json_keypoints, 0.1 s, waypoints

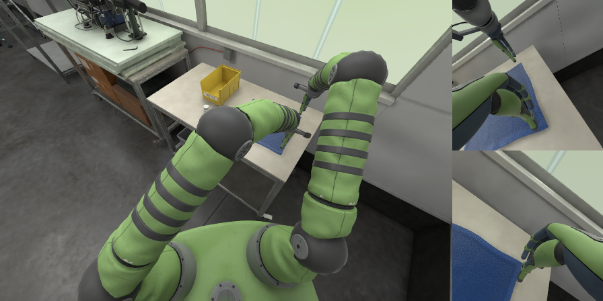R 710 -540 851, -5 4 -100, 77 -64 -7, 26, tips 15 20 147, 23 61 144, 6 61 144. L 503 -363 850, -5 4 -100, -77 64 7, 25, tips 15 -21 147, 23 -61 144, 6 -62 143. Camera 44 -13 1520, 56 -8 -82, -14 -99 0
{"right": {"points": [716.6, -545.7, 970.3, 692.6, -525.8, 852.2, 727.9, -555.0, 849.0], "thumb": [15.1, 20.3, 147.0], "index": [23.2, 61.0, 143.9], "middle": [6.0, 61.3, 143.7]}, "left": {"points": [509.7, -367.9, 969.8, 485.9, -348.3, 851.6, 520.5, -376.9, 848.5], "thumb": [15.3, -21.3, 146.6], "index": [22.9, -60.9, 143.7], "middle": [6.2, -61.6, 143.5]}}

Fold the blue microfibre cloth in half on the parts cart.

{"right": {"points": [716.6, -546.0, 950.3, 692.5, -526.0, 832.2, 728.0, -555.4, 829.0], "thumb": [15.2, 20.1, 147.0], "index": [23.5, 61.2, 144.1], "middle": [6.0, 60.5, 143.8]}, "left": {"points": [509.8, -368.0, 949.5, 485.9, -348.3, 831.3, 520.6, -377.0, 828.2], "thumb": [15.3, -20.7, 146.4], "index": [23.6, -60.9, 143.3], "middle": [6.2, -61.8, 143.6]}}
